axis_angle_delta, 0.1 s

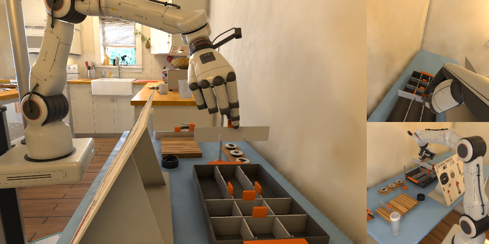R 613 -372 202, 31 -7 -95, -23 -97 -1, 0, tips 22 54 176, 24 75 178, 9 64 89, -15 61 79, -31 60 72. Camera 372 -891 332, 21 95 -24, 98 -21 2

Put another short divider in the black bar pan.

position: 0.5 -3.0 -4.1; rotation: -0.41 -0.44 -0.80 0.6; gripper: 0.0; thumb: 0.3 1.8 -0.6; index: 0.2 -1.8 -0.7; middle: 0.0 0.0 0.0; ring: 0.0 0.0 0.0; little: 0.1 0.0 0.0
